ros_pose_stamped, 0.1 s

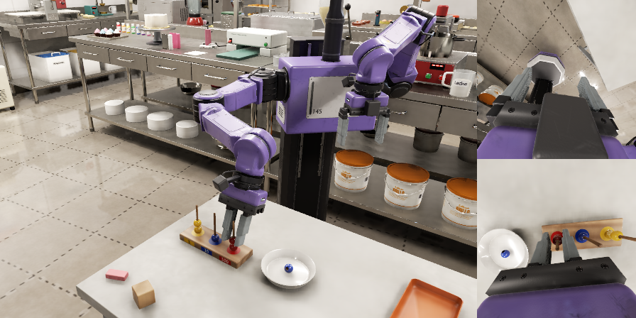R 656 -427 57, 24 -26 -93, -65 -76 5, 25. L 483 -66 210, 0 0 -100, 0 -100 0, 94. Camera 1368 -521 595, -89 13 -43, 14 99 1
right_pose: {position: {x: 0.6556, y: -0.4269, z: 0.0572}, orientation: {x: 0.924, y: -0.338, z: 0.160, w: 0.084}}
right_gripper: {position: 0.0250}
left_pose: {position: {x: 0.4825, y: -0.0658, z: 0.2101}, orientation: {x: 1.000, y: 0.000, z: 0.000, w: 0.000}}
left_gripper: {position: 0.0940}

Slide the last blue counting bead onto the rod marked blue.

right_pose: {position: {x: 0.6548, y: -0.4266, z: 0.0704}, orientation: {x: 0.924, y: -0.337, z: 0.161, w: 0.084}}
left_pose: {position: {x: 0.4825, y: -0.0657, z: 0.2099}, orientation: {x: 1.000, y: 0.000, z: 0.000, w: 0.000}}
